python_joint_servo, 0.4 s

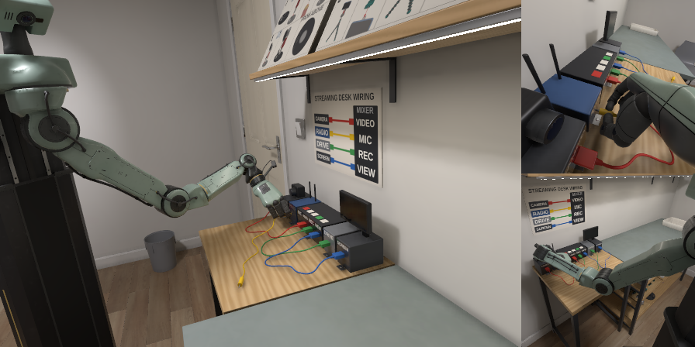R joints -68 40 66 -44 -101 115, 478 561 35, 31 26 -92, 65 -76 0, 0, tips 22 43 129, 26 67 131, 8 54 76, -13 52 68. Torso joints 556. Base. Camera 939 -498 504, -45 86 -24, 89 44 -10
arm.servo_j([-1.189, 0.693, 1.145, -0.770, -1.760, 2.009])
arm.gripper.move(0.000)
arm.move_thumb(0.022, 0.043, 0.129)
arm.move_index(0.026, 0.067, 0.131)
arm.move_middle(0.008, 0.054, 0.076)
arm.move_ring(-0.013, 0.052, 0.068)
torso.move(0.556)
base.move(0.000, 0.000, 0.000)

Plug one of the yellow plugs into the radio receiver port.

arm.servo_j([-1.187, 0.715, 1.105, -0.769, -1.751, 2.026])
arm.move_thumb(0.025, 0.058, 0.120)
arm.move_index(0.027, 0.051, 0.122)
